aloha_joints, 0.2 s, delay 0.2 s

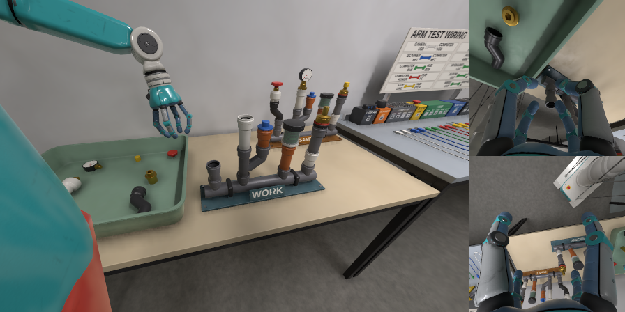R joints 107 40 -79 78 -69 95 151, 487 -99 461, 0 0 -100, 0 100 0, 126, tips 0 -73 123, 72 0 123, 0 72 123, -72 0 123. L joints 9 91 -27 106 101 -66 -119, 341 481 199, 3 -25 -97, 67 72 -17, 42, tips 0 27 123, 27 0 123, 0 -28 123, -27 0 123. Torso joints 521. Base. Head 43 33. Camera 141 61 395, 61 57 -55, 68 -73 0
[0.163, 1.596, -0.472, 1.844, 1.761, -1.155, -2.070, 0.33, 0.000, 0.027, 0.123, 0.027, 0.000, 0.123, 0.000, -0.028, 0.123, -0.027, 0.000, 0.123, 1.869, 0.696, -1.371, 1.367, -1.204, 1.664, 2.643, 1.00, 0.000, -0.073, 0.123, 0.072, 0.000, 0.123, 0.000, 0.072, 0.123, -0.072, 0.000, 0.123, 0.521, 0.000, 0.000, 0.000, 0.749, 0.579]

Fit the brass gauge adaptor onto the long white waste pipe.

[-0.053, 1.666, -0.510, 1.826, 1.687, -0.962, -2.096, 0.33, 0.000, 0.027, 0.123, 0.027, 0.000, 0.123, 0.000, -0.028, 0.123, -0.027, 0.000, 0.124, 1.869, 0.696, -1.371, 1.368, -1.205, 1.664, 2.643, 1.00, 0.000, -0.073, 0.123, 0.072, 0.000, 0.123, 0.000, 0.072, 0.123, -0.072, 0.000, 0.123, 0.521, 0.000, 0.000, 0.000, 0.749, 0.579]
